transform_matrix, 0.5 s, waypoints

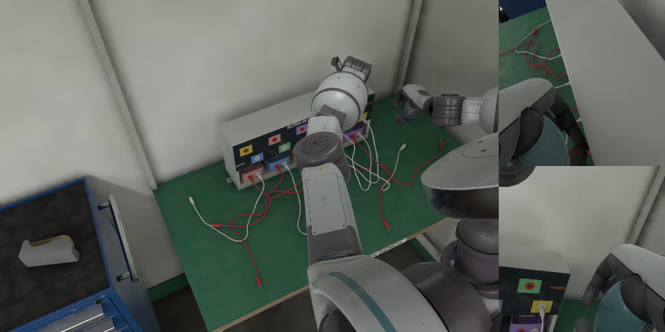R 683 -455 243, 43 10 -90, 82 -47 33, 7, tips 24 39 133, 26 78 135, 9 55 93. L 806 -286 179, 22 -38 -90, 7 -91 41, 0, tips 23 -46 133, 27 -68 136, 9 -56 79. Base. Camera -124 405 1190, 64 -25 -73, -43 -90 -8
right matrix: 0.387 0.818 0.425 0.683 0.878 -0.468 0.103 -0.455 0.283 0.334 -0.899 0.243; gripper: 0.007; thumb: 0.024 0.039 0.133; index: 0.026 0.078 0.135; middle: 0.009 0.055 0.093
left matrix: 0.974 0.070 0.217 0.806 0.151 -0.911 -0.383 -0.286 0.171 0.406 -0.898 0.179; gripper: 0.000; thumb: 0.023 -0.046 0.133; index: 0.027 -0.068 0.136; middle: 0.009 -0.056 0.079
base: 0.000 0.000 0.000

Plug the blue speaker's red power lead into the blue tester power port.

right matrix: 0.374 0.906 0.198 0.654 0.878 -0.415 0.239 -0.458 0.299 0.084 -0.951 0.228
left matrix: 0.973 0.063 0.221 0.808 0.146 -0.912 -0.383 -0.285 0.178 0.405 -0.897 0.179; thumb: 0.024 -0.044 0.133; index: 0.028 -0.071 0.136
